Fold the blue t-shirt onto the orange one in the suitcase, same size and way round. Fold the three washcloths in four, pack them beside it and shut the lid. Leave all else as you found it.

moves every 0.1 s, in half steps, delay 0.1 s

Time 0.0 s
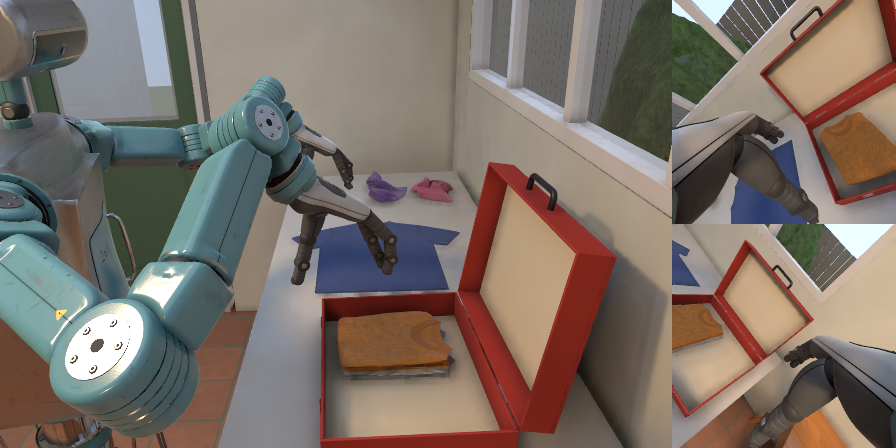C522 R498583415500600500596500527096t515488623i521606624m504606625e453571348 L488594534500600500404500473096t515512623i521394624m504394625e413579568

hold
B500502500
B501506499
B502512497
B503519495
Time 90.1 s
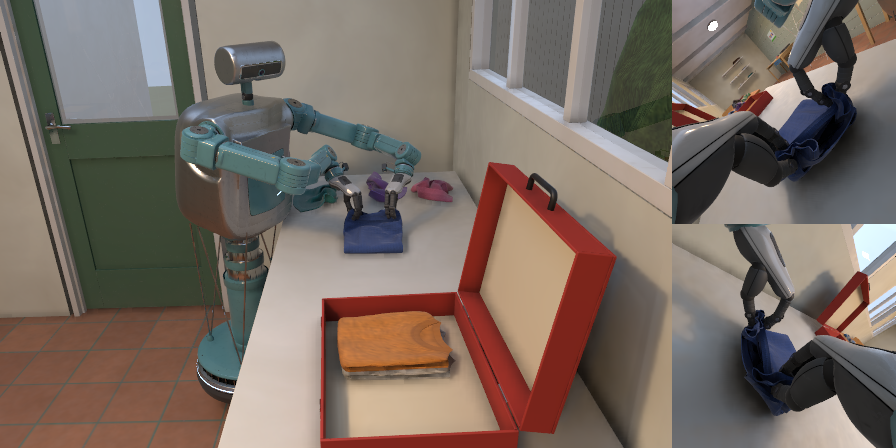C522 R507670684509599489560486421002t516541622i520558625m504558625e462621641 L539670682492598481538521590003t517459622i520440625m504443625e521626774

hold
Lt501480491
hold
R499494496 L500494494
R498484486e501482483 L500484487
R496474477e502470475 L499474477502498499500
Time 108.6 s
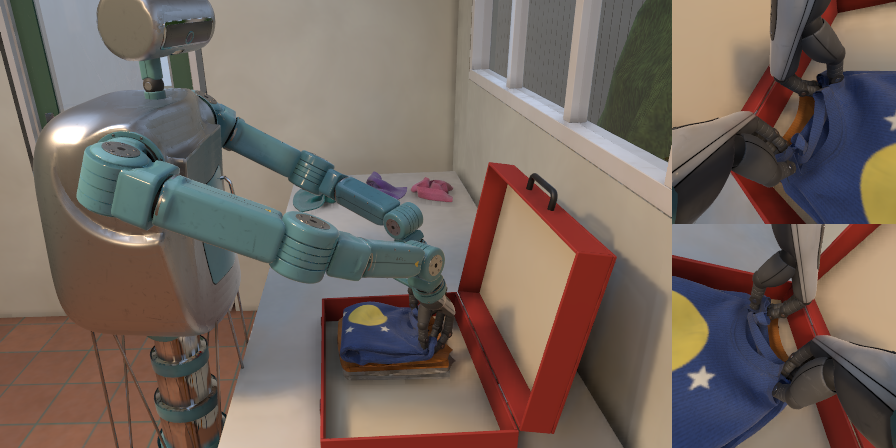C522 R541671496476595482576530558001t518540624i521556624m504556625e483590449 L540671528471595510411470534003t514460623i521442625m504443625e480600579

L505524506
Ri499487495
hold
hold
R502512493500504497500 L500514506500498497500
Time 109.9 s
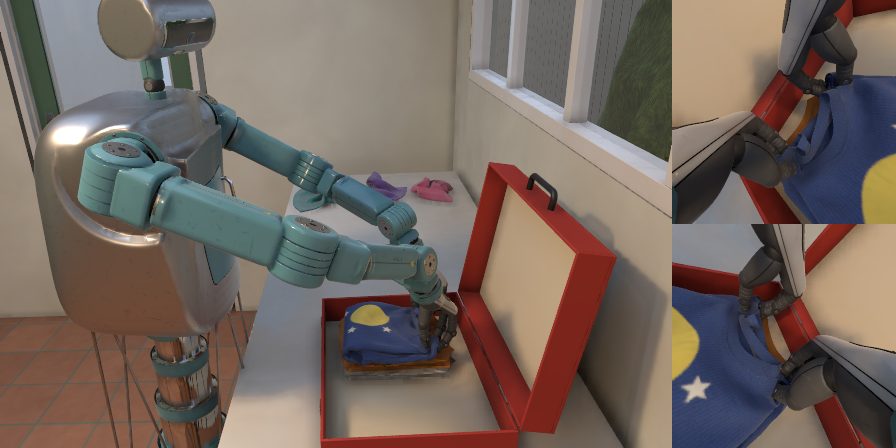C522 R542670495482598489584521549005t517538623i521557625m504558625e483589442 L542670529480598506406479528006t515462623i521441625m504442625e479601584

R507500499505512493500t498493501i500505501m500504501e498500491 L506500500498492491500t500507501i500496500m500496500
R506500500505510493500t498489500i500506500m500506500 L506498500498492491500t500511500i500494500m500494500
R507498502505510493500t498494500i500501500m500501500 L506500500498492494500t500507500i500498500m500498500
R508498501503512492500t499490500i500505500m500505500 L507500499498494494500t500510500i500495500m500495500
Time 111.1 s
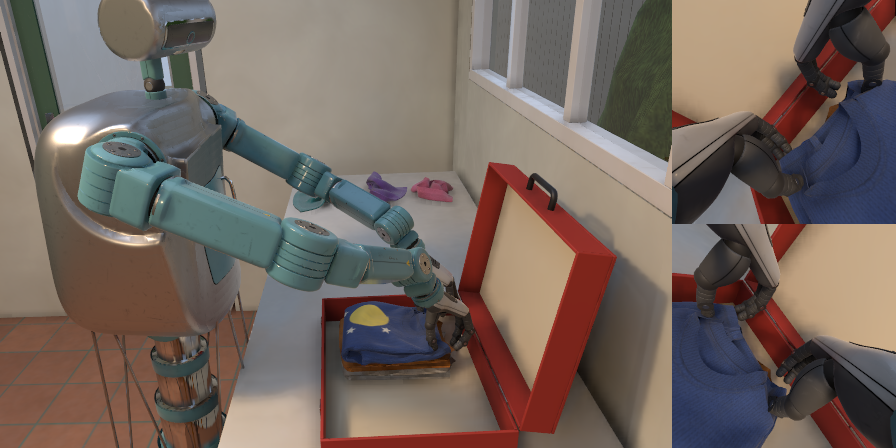C522 R550670495494600498595507530032t515523625i521570626m504570625e483590441 L549670529493600501402493516031t515478624i521432625m504431625e478603584

R514500498502506496500 L513502502499498496500i500495501
Lt499508502
R503500500 L503500500t499505501
Rt500501500
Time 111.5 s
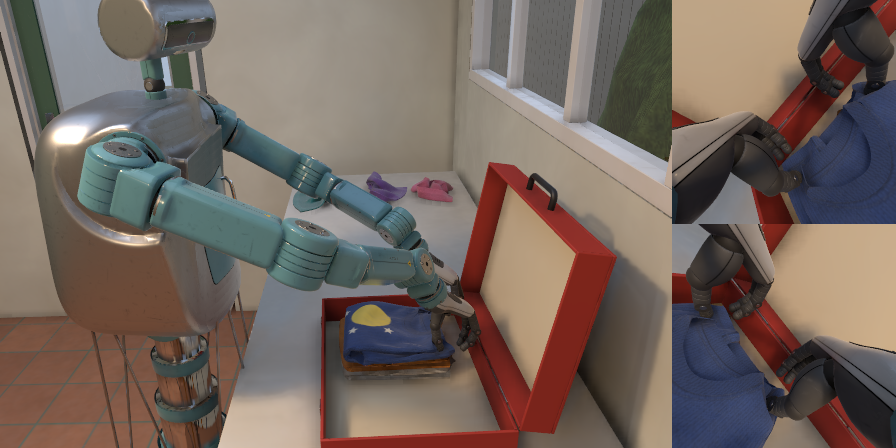C522 R552670495496600499597504525032t515523625i521570626m504570625e483591443 L552670530497600500401496515031t515477625i521430625m504431625e478603583

Lt500501500
Lt500499500
hold
hold
hold
L500502500
hold
Rt500501499
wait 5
Rt500500501
Lt500499499
hold
hold
hold
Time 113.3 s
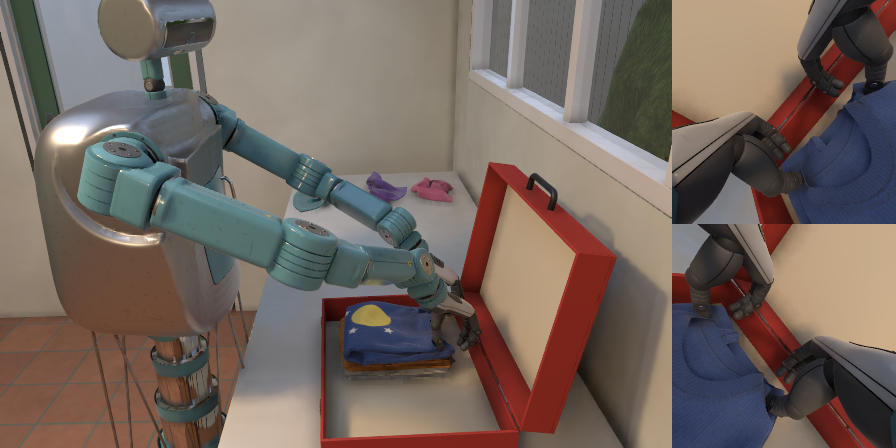C522 R552670495496600499597504525031t515524625i521570626m504570625e483591443 L552670530497600500401497515031t515476624i521430625m504431625e478603583

hold
hold
hold
Lt500500501
hold
hold
hold
hold
hold
hold
hold
hold
Lt500501499
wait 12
R506500500t500501500i500499500m500499500 L504500499i500501500
R510500499t500503500i500497500m500497500 L510498499t500499500
R513500500t500506499i500496499m500499500 L514498498t501491499i500506499m500503500
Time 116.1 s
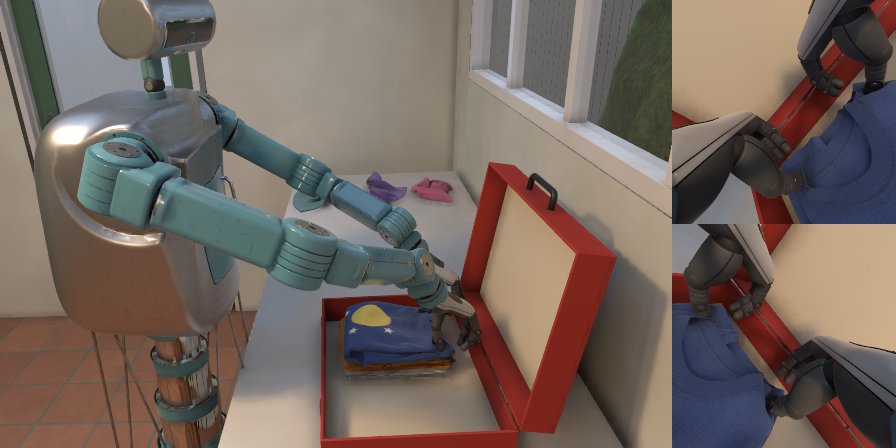C522 R553670495496600499597504525031t515524625i521570626m504569625e483591444 L552670529496600500401496515032t515477624i521431625m504431625e478603582

R513500500t500503500m500498500 L516498497t500497500i500503500m500504500
R514498501t500504499i500497499 L514498498t500497500
R514494501t501508498i500494499m500499500 L514494498t500498500i500502500
R510478499t500501500i500500501m500502501 L510478499t501489498i500508498m500501500
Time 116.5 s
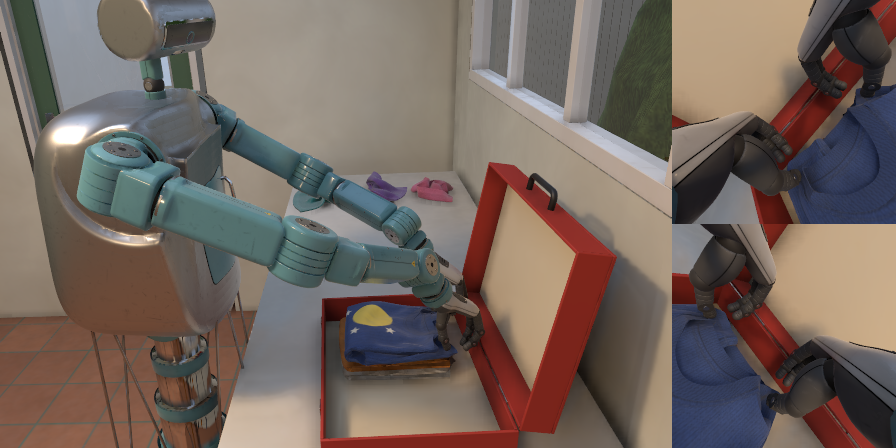C522 R555670495496600499597504525022t515528624i521566625m504564624e483591446 L555670529496600500401496515023t515473624i521434625m504436624e479602580

R504458499t500498501i500502501m500503501 L504460502t501488497i500509497m500502499
R497448497500502500500 L497450505t499503501i500497501m500498501
R492446497t500497500i500502500m500502500e510464468 L491446508t499509502i500492502m500496501
R482446492500502500500m500501500 L482444513e503480540
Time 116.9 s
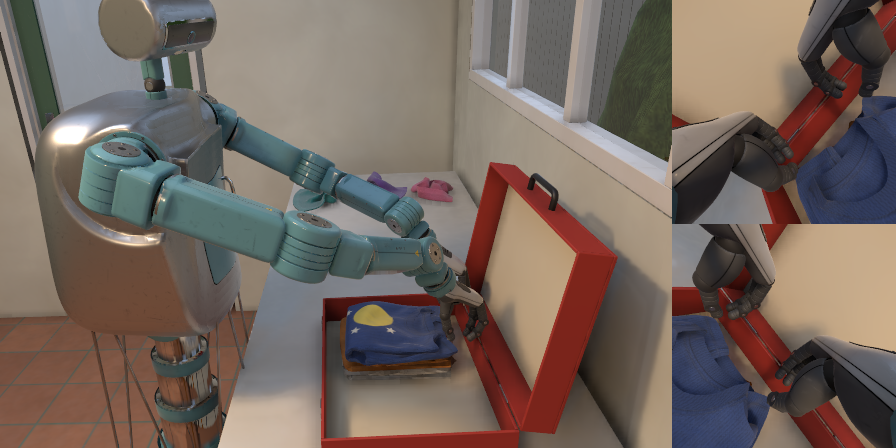C522 R556661494496600499597504525023t515528625i521566626m504566625e485585441 L556661530497600500401497515015t516467623i521438624m504436625e481599584

R473444484t500498500i500502500m500501500 L472444519t500505501i500496500m500497500e500480550
R458444475500504503500m500501500 L458444525500500503500
R446444467500504503500t500498500i500502500m500502500 L448444531t500502500i500498500m500498500
R435444461500504503500t500498500 L437444538
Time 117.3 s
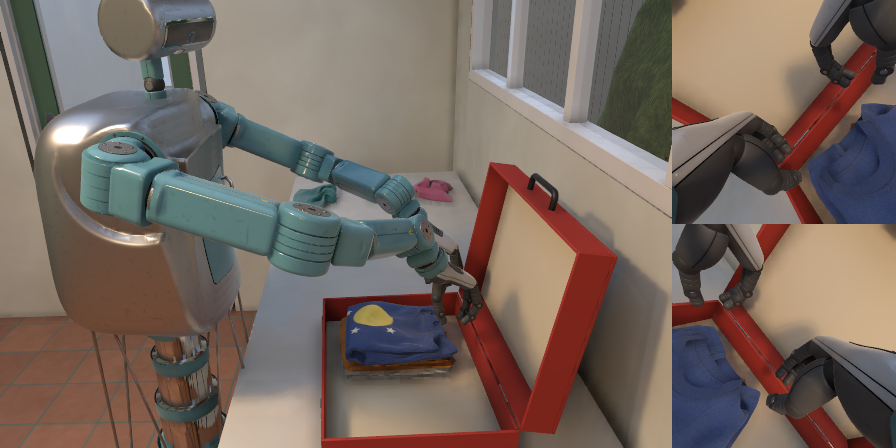C522 R551651491496600499597504523026t515527624i521568626m504567625e484579432 L550651533496600500401496515027t515474624i521432625m504432625e480596593

R428448456t500498500i500502500m500502500 L430448541t500502500i500498500m500498500
R427452455500502503500t500498500 L429452543
R428456456500504503500e468470432 L430456541501498504500
R431460456e468472441 L433460542
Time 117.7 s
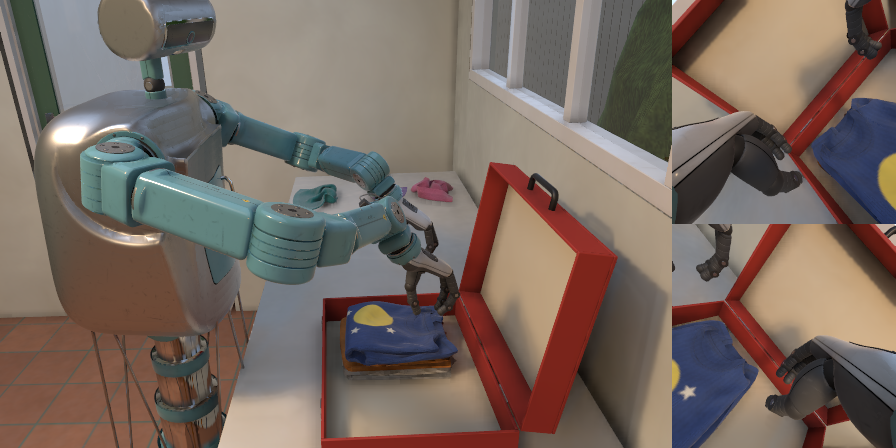C522 R534639481495600499598505521031t515524624i521570626m504570625e477572412 L534638543496600500401496515031t515476624i521430625m504430625e473593610

R432464458498502501500e465476443 L434464540500498503500
R435466458498502501500e462480446 L436468542501496502500
R435470458500502503500e459482449 L439470542
R438472458500502503500 L440474541501496502500
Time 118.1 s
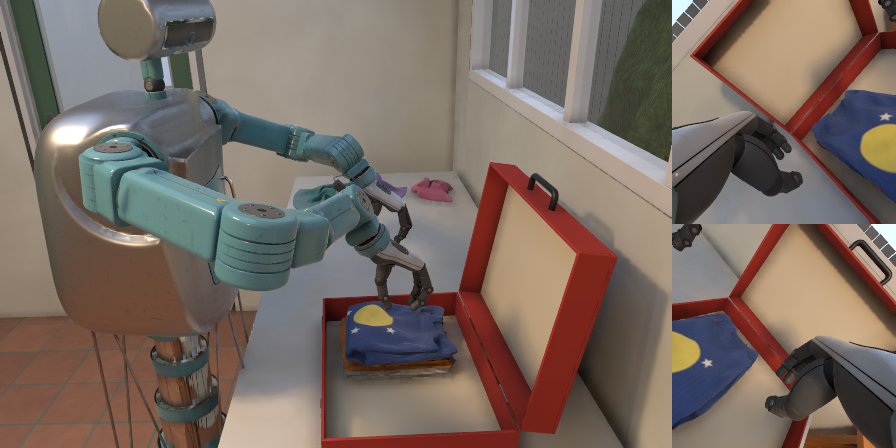C522 R522632474496600499598504519031t515524624i521570626m504570625e471568403 L522632550495600501401495513031t515476624i521430625m504430625e467590619

R441476461 L442476539
R445480463498502501500 L446480538498498501500
R446484465 L449484536498498501500
R451488468500502500500 L452488533
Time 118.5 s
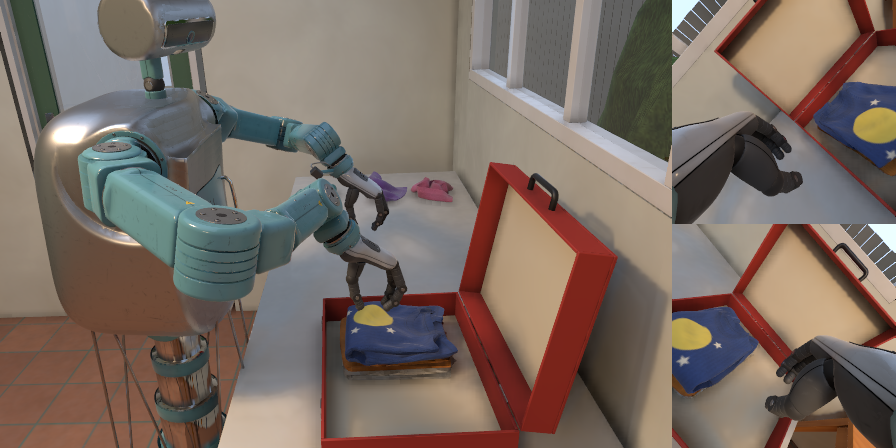C522 R508626464495600499598505517031t515524624i521570626m504570625e459565391 L509626560495600500401495511031t515476624i521430625m504430625e457585631

R458490473 L458490528501498502500
R476494484 L476494518
R492498494
hold
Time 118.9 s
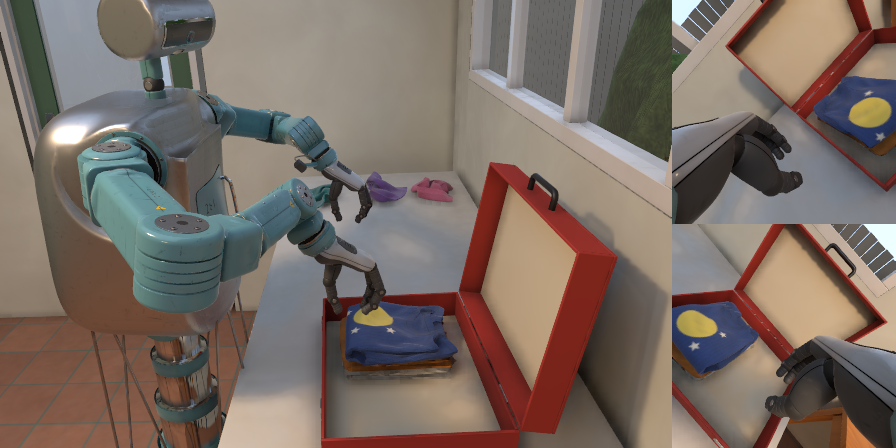C522 R501624460496600499598505517031t515524624i521570626m504570625e454565387 L501624564495600500401495510031t515476624i521430625m504430625e452582635

hold
hold
B500501500
B499505500
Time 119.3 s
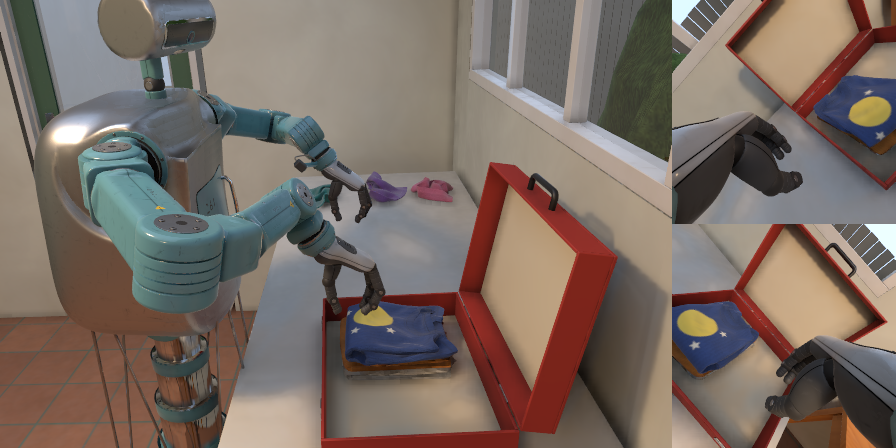C522 R501624460495600499598505517031t515524624i521570626m504570625e454565387 L502624565495600500401495510031t515476624i521430625m504430625e452582635

B498510500
B498515500
B497519501
B496524501
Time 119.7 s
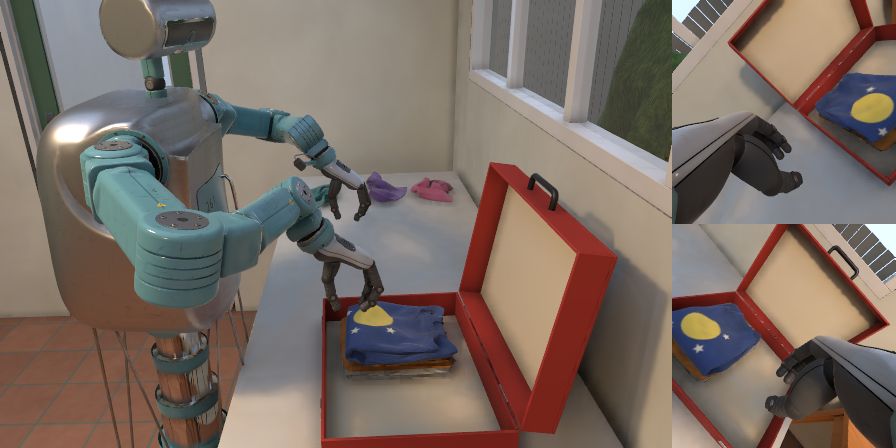C522 R500624464495600499598505517031t515524624i521570626m504570625e453565391 L501624568495600501401495510031t515476624i521430625m504430625e451582639

B495529501
L498500501 B494534501
B493538501
B493542501
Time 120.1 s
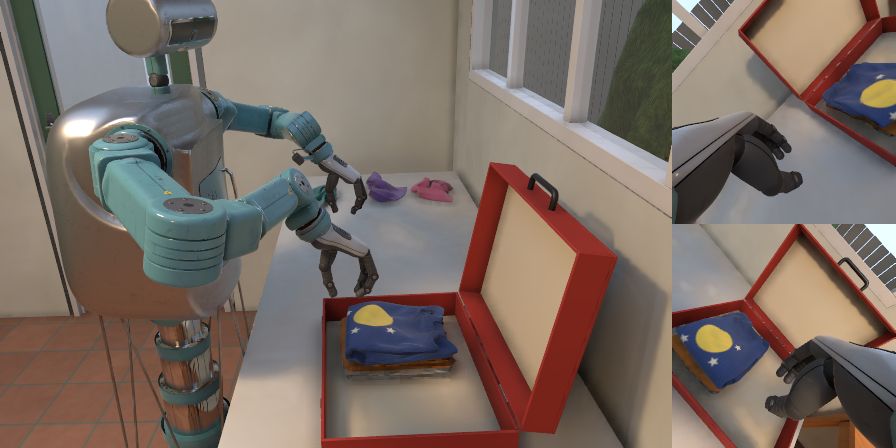C522 R498624478495600499598505517031t515524624i521570626m504570625e451565408 L499624583495600501401495509031t515476624i521430625m504430625e448582656

B493546501
B492550501
B491554501
B490557501
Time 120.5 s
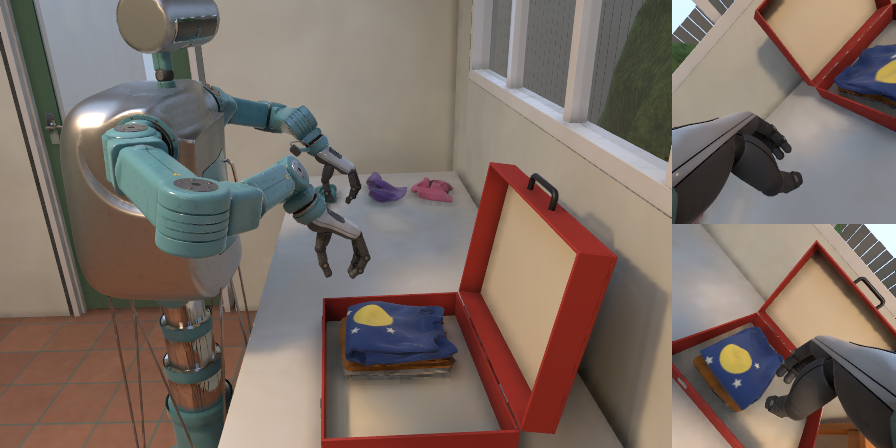C522 R495624500495600499598505517031t515524624i521570626m504570625e449565430 L496624604495600501401495509031t515476624i521430625m504430625e445582678

B490560502
B490562502
B489564502
B489567501
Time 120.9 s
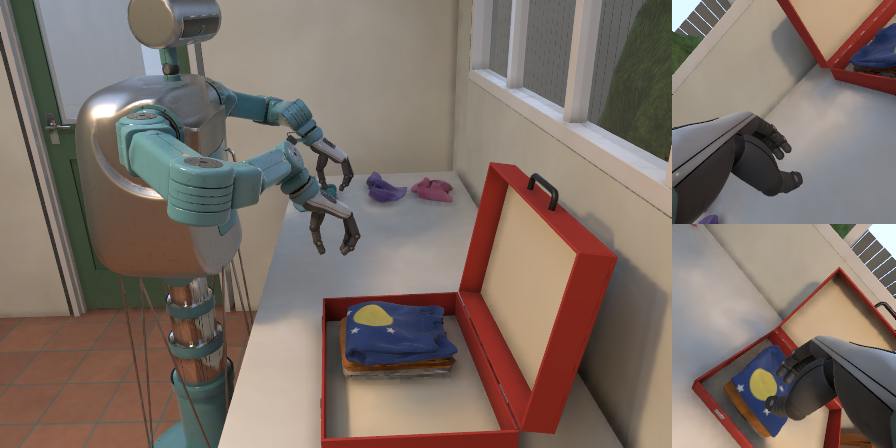C522 R492624527495600499598505518031t515524624i521570626m504570625e445565458 L491624632495600500401495509031t515476624i521430625m504430625e440582705

B488569501
B488570502
B488571502
B488572502
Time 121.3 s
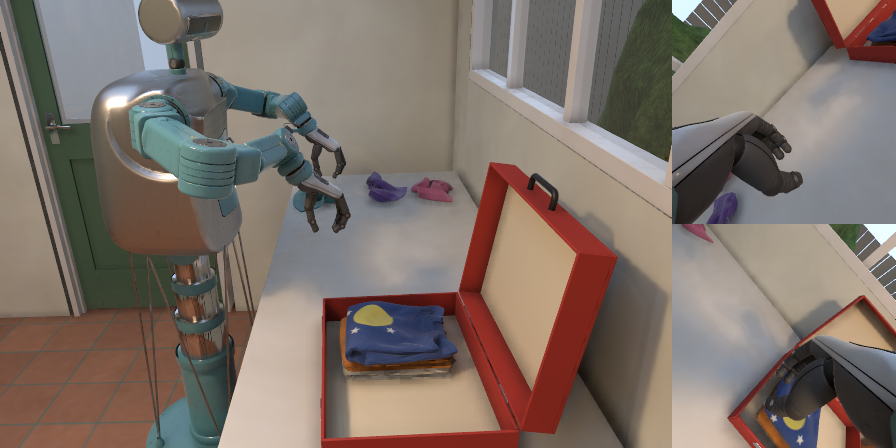C522 R487624558495600499598505518031t515524624i521570626m504570625e441565489 L486624663495600500400495508031t515476624i521430625m504430625e434582736

B488573502
B488573502
B488572502
B488572502
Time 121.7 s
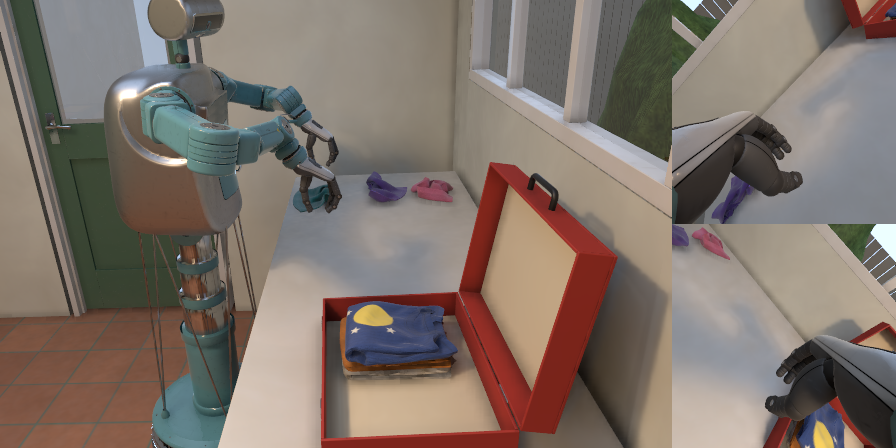C522 R482624591495600499598505519031t515524624i521570626m504570625e436565521 L480624696495600500400495507031t515476624i521430625m504430625e428582769

B488571502
B488570502
B489568501
B489566501
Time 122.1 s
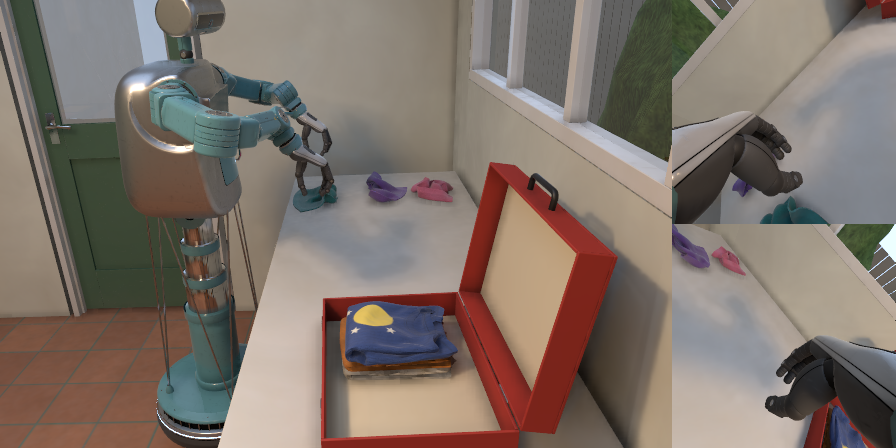C522 R477624623495600499598505520031t515524624i521570626m504570625e432565553 L475624728495600500400495507031t515476624i521430625m504430625e423582800

B489563502
B490561502
B490558501
B491555501
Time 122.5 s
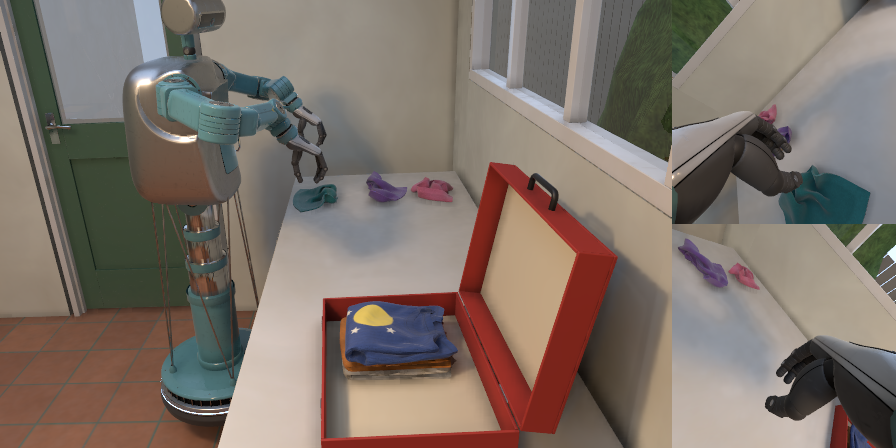C522 R472624651495600499598505520031t515524624i521570626m504570625e428565580 L470624756495600500400495506031t515476624i521430625m504430625e417582827

B491552502
B492549502
B493545501
B493540501
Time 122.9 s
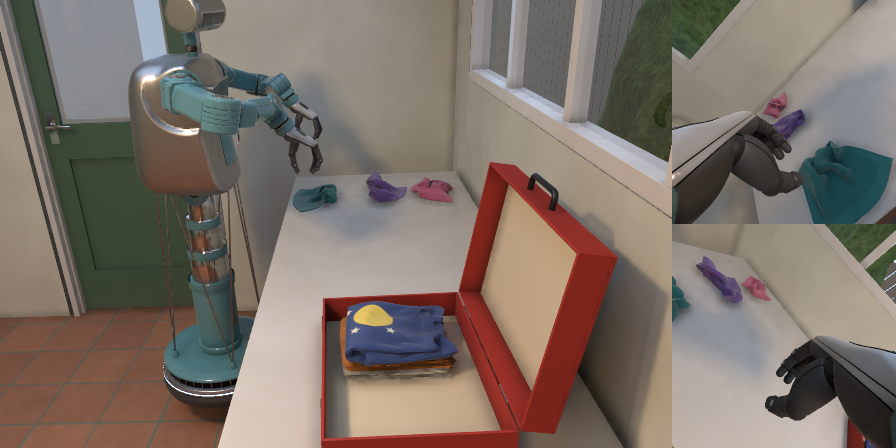C522 R469624672495600499598505520031t515524624i521570626m504570625e425565597 L466624776495600500400495506031t515476624i521430625m504430625e414582845

B494535501
B495531501
B496527500
B496522500
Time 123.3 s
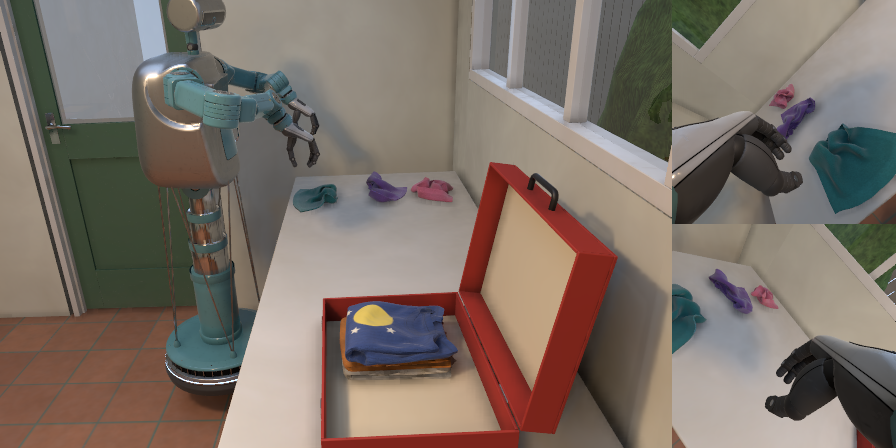C522 R466624690495600499598505521031t515524624i521570626m504570625e422565616 L463624794495600500400495506031t515476624i521430625m504430625e410582864

B497517500
B498513501
B499508500
hold
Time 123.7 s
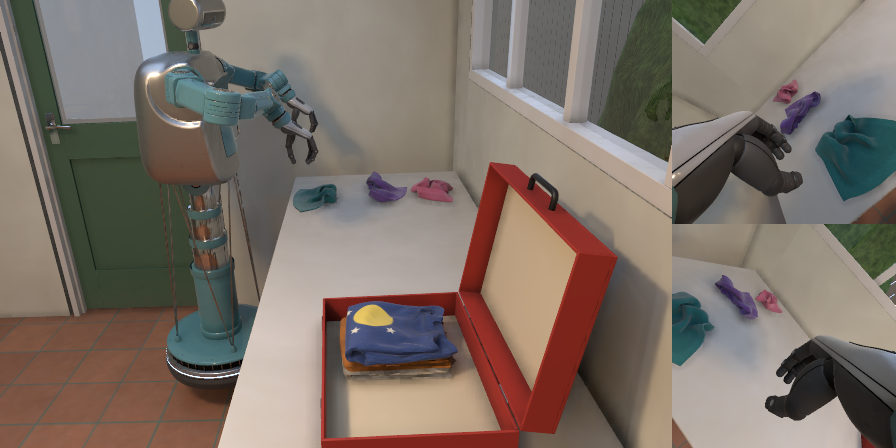C522 R465624696495600499598505521031t515524624i521570626m504570625e421565622 L461624801495600500400495506031t515476624i521430625m504430625e409582869

hold
hold
B500495499
B500482497
